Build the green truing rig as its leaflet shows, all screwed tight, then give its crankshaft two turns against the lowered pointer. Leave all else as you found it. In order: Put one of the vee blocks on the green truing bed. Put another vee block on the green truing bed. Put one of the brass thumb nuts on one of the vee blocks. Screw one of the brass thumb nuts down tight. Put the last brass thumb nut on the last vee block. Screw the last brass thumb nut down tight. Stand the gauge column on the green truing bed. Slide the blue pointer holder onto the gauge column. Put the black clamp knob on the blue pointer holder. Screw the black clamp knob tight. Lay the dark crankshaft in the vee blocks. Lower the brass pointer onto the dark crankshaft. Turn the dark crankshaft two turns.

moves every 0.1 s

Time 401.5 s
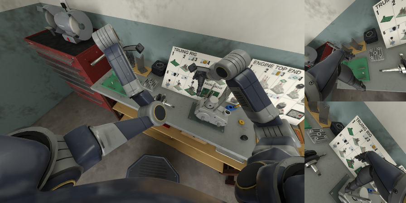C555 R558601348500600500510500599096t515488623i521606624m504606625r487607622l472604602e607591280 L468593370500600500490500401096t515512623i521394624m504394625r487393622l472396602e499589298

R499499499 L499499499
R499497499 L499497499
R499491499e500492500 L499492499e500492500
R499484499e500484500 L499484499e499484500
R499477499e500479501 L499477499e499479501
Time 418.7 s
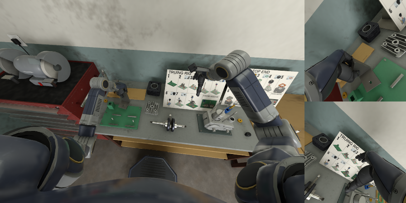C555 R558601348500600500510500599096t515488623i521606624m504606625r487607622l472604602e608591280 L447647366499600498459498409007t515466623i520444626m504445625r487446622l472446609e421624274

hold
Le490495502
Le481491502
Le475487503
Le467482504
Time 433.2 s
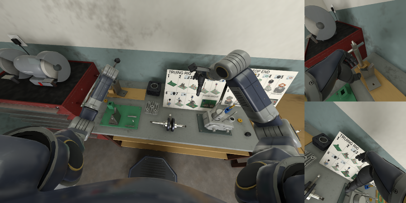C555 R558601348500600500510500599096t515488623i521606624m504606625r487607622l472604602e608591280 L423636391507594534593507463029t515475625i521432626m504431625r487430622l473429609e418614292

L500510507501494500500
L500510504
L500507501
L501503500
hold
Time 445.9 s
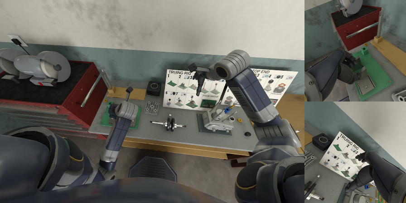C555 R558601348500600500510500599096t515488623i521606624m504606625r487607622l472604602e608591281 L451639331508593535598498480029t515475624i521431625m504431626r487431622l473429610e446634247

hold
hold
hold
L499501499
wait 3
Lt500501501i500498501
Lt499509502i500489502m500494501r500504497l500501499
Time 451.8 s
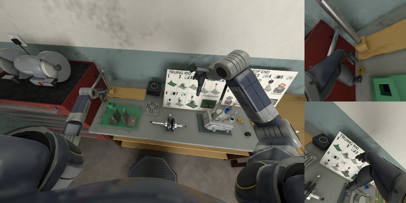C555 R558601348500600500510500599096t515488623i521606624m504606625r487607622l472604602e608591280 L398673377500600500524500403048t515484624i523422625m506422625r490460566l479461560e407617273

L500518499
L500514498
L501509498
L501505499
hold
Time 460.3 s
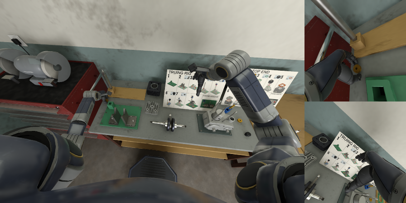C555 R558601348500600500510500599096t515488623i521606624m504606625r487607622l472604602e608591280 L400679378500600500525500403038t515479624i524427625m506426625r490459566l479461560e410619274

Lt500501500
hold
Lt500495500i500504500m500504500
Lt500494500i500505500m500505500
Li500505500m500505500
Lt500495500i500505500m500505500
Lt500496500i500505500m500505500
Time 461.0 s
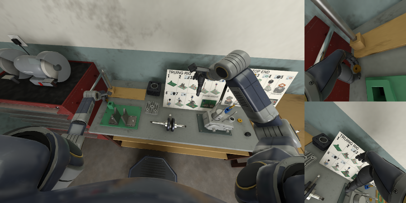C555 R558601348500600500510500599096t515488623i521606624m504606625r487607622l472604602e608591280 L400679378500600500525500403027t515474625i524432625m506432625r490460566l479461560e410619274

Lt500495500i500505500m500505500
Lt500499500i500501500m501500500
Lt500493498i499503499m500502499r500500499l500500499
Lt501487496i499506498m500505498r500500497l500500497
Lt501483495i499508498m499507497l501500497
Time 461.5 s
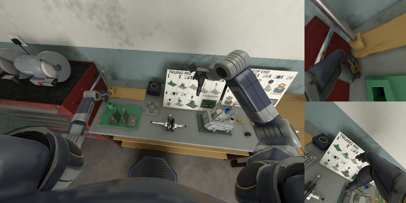C555 R558601348500600500510500599096t515488623i521606624m504606625r487607622l472604602e608591280 L400679378500600500525500403023t515472624i524434625m506434625r490460564l479461558e410619274

Lm500507497r500500497
Li499509498m500508497r500500497l501499498
Ll501500498
Lr500500497l500500498
Lr500500497l500500498
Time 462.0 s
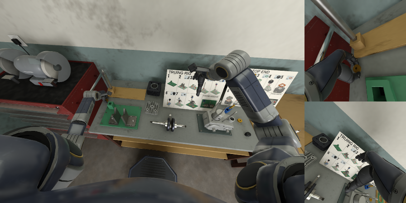C555 R558601348500600500510500599096t515488623i521606624m504606625r487607622l472604602e608591280 L400679378500600500525500403022t515472624i524435626m506435625r491460560l479461554e410619274

hold
L501496499t502484496r500499498l500499498
L501492499
L500485498e494496499
L501477496r499499498l500499499
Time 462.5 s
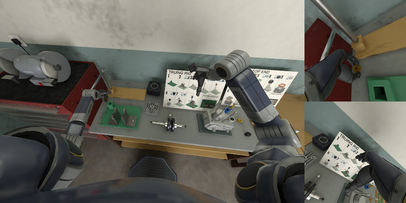C555 R558601348500600500510500599096t515488623i521606624m504606625r487607622l472604602e608591280 L400674377500600500525500403022t515472624i524435626m506435625r491459558l479460552e409618274

L503470492
L506466489
L509465484500499500500i498509497r500498499l500499499
L512466478
L514472474499499500500
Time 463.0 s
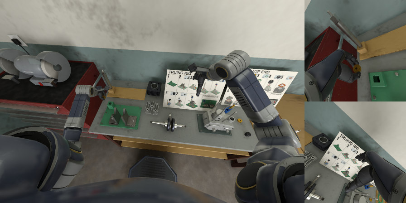C555 R558601348500600500510500599096t515488623i521606624m504606625r487607622l472604602e608591280 L404656369500600501526501404022t515472624i524435625m506435625r490457556l478458551e409620267

L515479471499498500500e506508483
L515488472e510509481
L514495475e514510483
L511500481499499499500e512508487
L507501487
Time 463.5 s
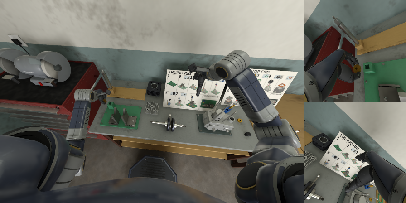C555 R558601348500600500510500599096t515488623i521606624m504606625r487607622l472604602e608591280 L411652357500600500529500404022t515472625i524435625m506435625r490457556l478458551e415626258

L503501493500500500500
hold
L500499499
hold
hold
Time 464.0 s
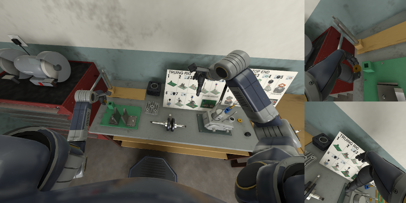C555 R558601348500600500510500599096t515488623i521606624m504606625r487607622l472604602e608591280 L412652356500600500529500404022t515472625i524435625m506435625r490457556l478458551e417627256

Le507503504
Le516507505
Le519507506
Le518506505
Le516505505
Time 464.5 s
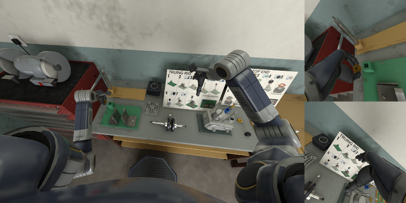C555 R558601348500600500510500599096t515488623i521606624m504606625r487607622l472604602e608591280 L412652356500600500529500404022t515472625i524435625m506435625r490457556l478458551e425629258

Le515504505
hold
hold
hold
L502501495
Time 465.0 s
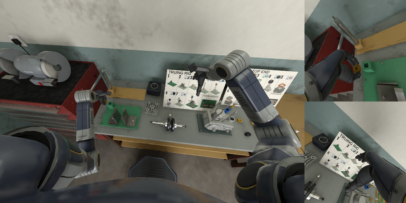C555 R558601348500600500510500599096t515488623i521606624m504606625r487607622l472604602e608591280 L412652356500600500529500404022t515472625i524435625m506435625r490457556l478458551e429631259

L505503490
L510505483500499500500
L513508476500498500500
L517511469
L518513466500498500500
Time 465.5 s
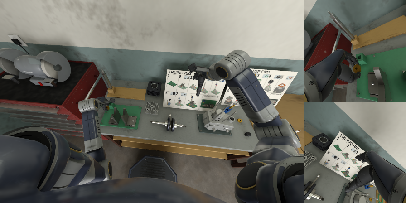C555 R558601348500600500510500599096t515488623i521606624m504606625r487607622l472604602e608591280 L419657344500600501531501405022t515472625i524435625m506435625r490457556l478458551e443633250

L516516469
L513517476
L508516484499499500500
L504514491
L501511495
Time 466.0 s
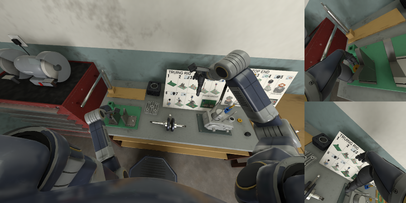C555 R558601348500600500510500599096t515488623i521606624m504606625r487607622l472604602e608591280 L424666334500600500533500405022t515472625i524435625m506435625r490457556l478458551e463632242

L500507498
hold
L500500499
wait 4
L499500499
hold
hold
L499499499
hold
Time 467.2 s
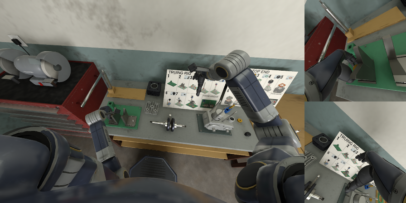C555 R558601348500600500510500599096t515488623i521606624m504606625r487607622l472604602e608591280 L424667334500600500533500405022t515472625i524435625m506435625r490457556l478458551e464631241

L499500499
L499502499
L500504499
L500505499
L499505499
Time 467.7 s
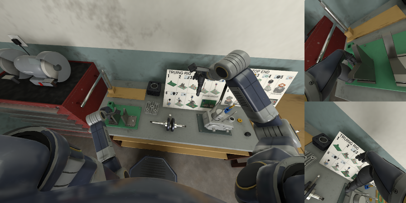C555 R558601348500600500510500599096t515488623i521606624m504606625r487607622l472604602e608591280 L423669334500600500533500405022t515472625i524435625m506435625r490457556l478458551e465631241

L499504499
L500504498
L500504498
L500505499
L500504499
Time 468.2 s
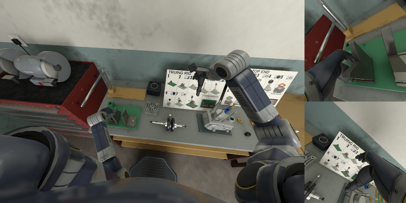C555 R558601348500600500510500599096t515488623i521606624m504606625r487607622l472604602e608591280 L423672334500600500533500405022t515472624i524435625m506435625r490457556l478458551e465631241

L500503499
L500502499
L500501499
hold
hold
L500501499500508500500
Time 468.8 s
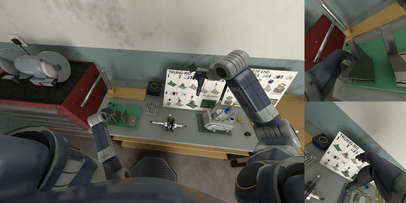C555 R558601348500600500510500599096t515488623i521606624m504606625r487607622l472604602e608591280 L423673334500600500531500405022t516472624i524435625m506435625r490457556l478458551e465631241

L500501499500517500500
L500501499500526500500
L500501499500533500500
L500500499500536500500
L500500499500534499500t501488497i499506499m500505499
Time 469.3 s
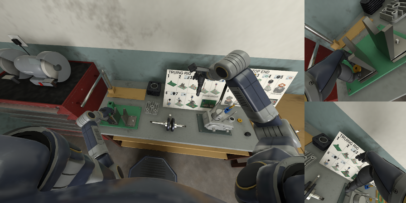C555 R558601348500600500510500599096t515488623i521606624m504606625r487607622l472604602e608591280 L423673334499600500477500403022t516472625i524435625m506435625r490457556l478458551e456633245

L500500499500521498500t500496499i500502499m500502499
L500500499500506497500t500501500i500499500m500499500
L500500500500500497500t500502500i500498500m500498500
L500500501500498498500t500503500i500497500m500497500
L500500502500498498500t500504500i500496500m500496500
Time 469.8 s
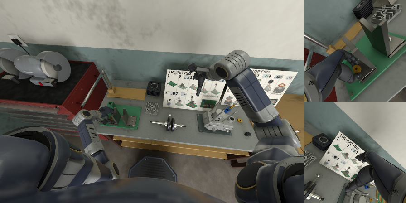C555 R558601348500600500510500599096t515488623i521606624m504606625r487607622l472604602e608591281 L423673335504600500467501406029t516476625i524432625m506432625r490457556l478458551e451634248

L500500502500498497500t500512499i500489500m500488500r500502504l500502504
L500499502500498497500t500522499i500482500m500481500l500501503
L500499503499498498500t500521499i500482500m500481500r500502507l501502506
L500499503499498498500t499512500i500488500r500500504l500500503
L500499502500498497500t499502500m500495500r500500502l500500503
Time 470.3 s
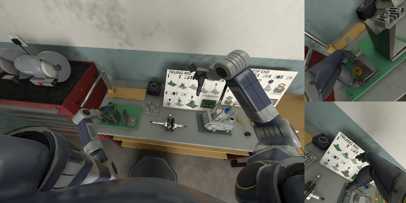C555 R558601348500600500510500599096t515488623i521606624m504606625r487607622l472604602e608591280 L424673336509600499471501404073t515498624i524411626m506410625r490459563l478460556e449634249

L500500501500498497500r500500502l500500502
L499500502500498498500
L500499502500498498500r500500502
L500499502500498497500r500500502l501500501
L500499502500498497500
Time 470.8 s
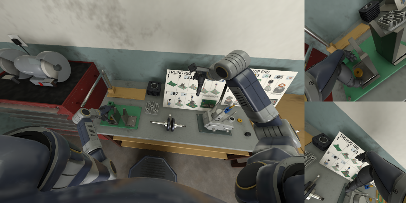C555 R558601348500600500510500599096t515488623i521606624m504606625r487607622l472604602e608591280 L424673338514599499474502403072t514497624i524410626m506410625r490459565l479460559e447634250

L500500502499498498500r500501501l500501501
Ll500501501
hold
hold
L501499505
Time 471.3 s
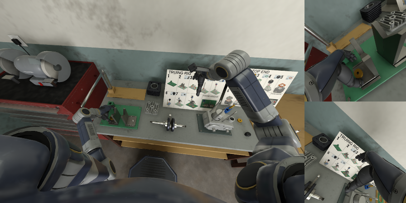C555 R558601348500600500510500599096t515488623i521606624m504606625r487607622l472604602e608591280 L424673339515599498476502403072t514497624i524410626m506410625r490460566l479461560e446634250

L501499510
L497499510
L492499509
L491499512t499495501
L496500515t499493501
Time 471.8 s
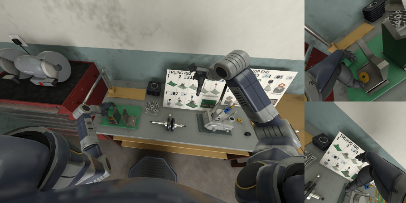C555 R558601348500600500510500599096t515488623i521606624m504606625r487607622l472604602e608591281 L422673345515599498475502403078t513503624i524410626m507410625r490460566l479461560e441633254

L503500516501499500500t500492501
L509499515t503489501
L516500508t505490501m498500500
L522501501t506493501r499498504
L520503490t508497501r499498503
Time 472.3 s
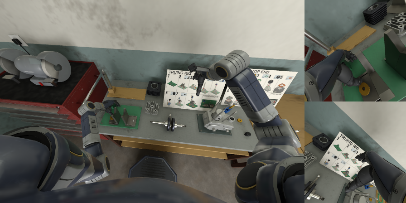C555 R558601348500600500510500599096t515488623i521606624m504606625r487607622l472604602e608591281 L428672349515599500476503403066t514490625i524410626m506410625r490460566l479461560e440633255

L512503481t507501500
L500502480t504503500m501500500r500499501
L491500484t501506500r500500499
L486500490t497509500r500500499
L484500495t494509499
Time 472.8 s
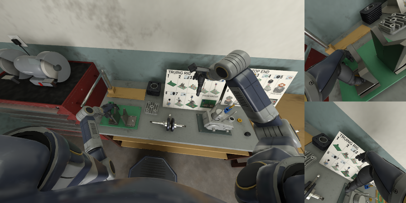C555 R558601348500600500510500599096t515488623i521606624m504606625r487607622l472604602e607591281 L427673342516599499477502403069t524494625i524410626m507410625r490460566l479461560e445634251

L483500501t491508499
L484499507t490504499
L489499512t489499500
L495499516t490495500
L502499517t494493500
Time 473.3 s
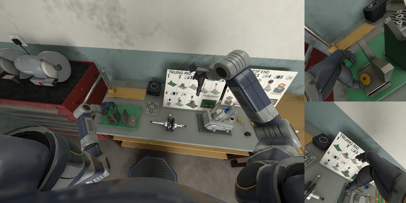C555 R558601348500600500510500599096t515488623i521606624m504606625r487607622l472604602e608591281 L422673347515599498476502403077t510502623i524410626m508410625r490460566l479461560e440633254

L509499515t499492500e488498505
L516500508t502494500m498499500e497500500
L521501501t504496501r500498504
L520503492t507499501
L514504483t512501502
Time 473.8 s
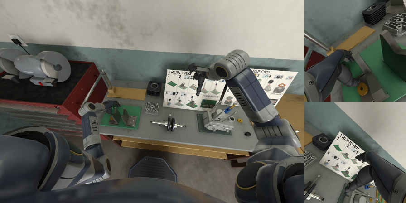C555 R558601348500600499510501599096t515488623i521606624m504606625r487607622l472604602e608591280 L429672347515599500476503403063t507487624i524410626m506409625r490460566l479461560e441633253

L504504479t513507501m501500500r499499502
L493502480499500499500t510513500r499500500
L486501487t503515500
L483501494t497514499r500500499
L483501502t494508499
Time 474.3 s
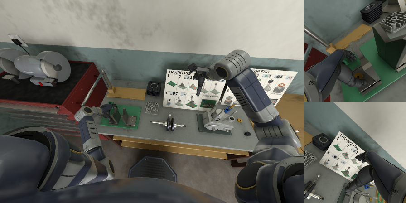C555 R558601348500600500510500599096t515488623i521606624m504606625r487607622l472604602e608591281 L425673342516599499476502403077t522502624i524410626m507409625r490460566l478461560e445634251

L487500507t493503499
L492499511t494499500
L497499514t495496500
L503499516t497494501m499500500
L509500515t500492501m498500500
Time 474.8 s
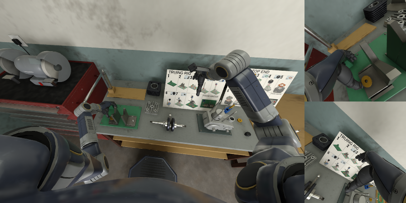C555 R558601348500600500510500599096t515488623i521606624m504606625r487607622l472604602e608591281 L422673348515599498476502403079t510503623i524410626m508410625r490461564l479461560e438633256

L517500508t503492501
L523501502t505492501m498500500r500499502
L522502493t509493501r500498503
L517504484t514497501
L508504479t517503502m501500500r499498503
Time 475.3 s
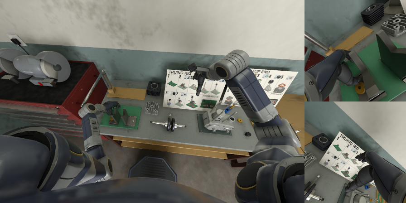C555 R558602348500600499510501599096t515488623i521606624m504606625r487607622l472604602e608591280 L429672345515599500476503403059t513483624i524410626m506410625r490460565l479461560e443633251

L496503480t514511501
L487502486t506514500
L484501493t500514499
L484500501t497511499
L485500506t492507500
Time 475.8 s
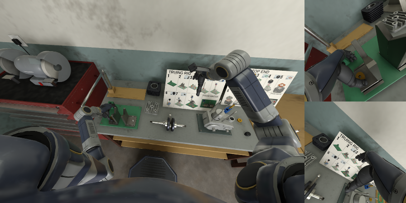C555 R558601348500600500510500599096t515488623i521606624m504606625r487607622l472604602e608591281 L424673342516599498476502403078t526503623i524410626m507410625r490460567l479461560e444634252

L490500511t494501500
L496500515t493497501
L503499517t492492501m499500500
L509499516t494488501
L517501509t499487501m498499500
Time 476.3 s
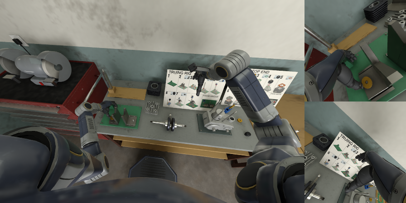C555 R558601349500600500510500599096t515488623i521606624m504606625r487607622l472604602e608591282 L424673349515599499477503403078t509503623i524410626m507410625r490462563l479461560e439633257

L523501502t503488501m498499500r500498503
L523502493t507491501
L518503486t513494502r499497504
L509504482t516499502r499498503
L499504480t520508502
